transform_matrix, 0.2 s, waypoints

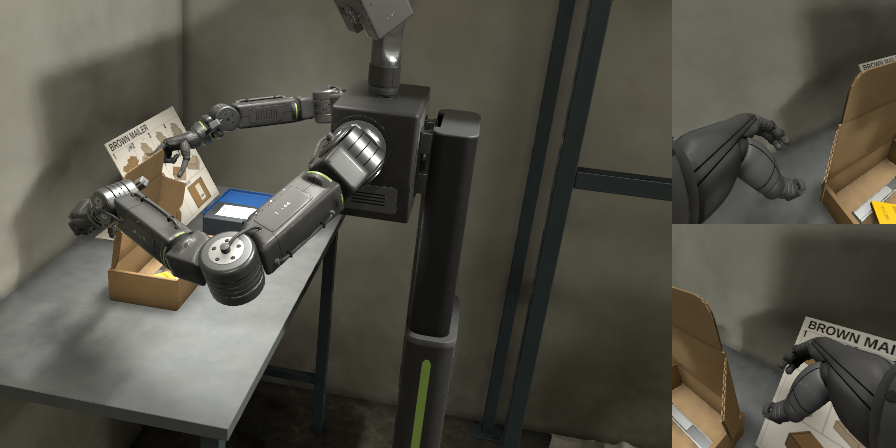R 600 -176 1069, 7 57 -82, 97 17 20, 48, tips 12 9 105, 20 70 106, 5 70 105, -8 34 55, -18 33 50. L 585 206 1069, 10 -56 -82, -98 11 -19, 48, tips 12 -9 104, 20 -69 105, 5 -70 105, -8 -34 56, -18 -33 50. Base. Camera -125 1455 1699, 16 -91 -39, -98 -20 7
right matrix: -0.251 0.965 0.070 0.600 0.804 0.168 0.570 -0.176 0.539 0.199 -0.819 1.069; gripper: 0.048; thumb: 0.012 0.009 0.105; index: 0.020 0.070 0.106; middle: 0.005 0.070 0.105; ring: -0.008 0.034 0.055; little: -0.018 0.033 0.050
left matrix: -0.192 -0.977 0.096 0.585 -0.821 0.106 -0.562 0.206 0.538 -0.186 -0.822 1.069; gripper: 0.048; thumb: 0.012 -0.009 0.104; index: 0.020 -0.069 0.105; middle: 0.005 -0.070 0.105; ring: -0.008 -0.034 0.056; little: -0.018 -0.033 0.050
base: 0.000 0.000 0.000

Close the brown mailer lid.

right matrix: -0.251 0.966 0.070 0.600 0.805 0.168 0.570 -0.176 0.538 0.199 -0.819 1.069; index: 0.020 0.069 0.105; middle: 0.005 0.069 0.105; little: -0.017 0.033 0.050
left matrix: -0.182 -0.977 0.113 0.585 -0.819 0.087 -0.567 0.204 0.544 -0.196 -0.816 1.069; gripper: 0.049; thumb: 0.012 -0.008 0.104; little: -0.017 -0.033 0.050
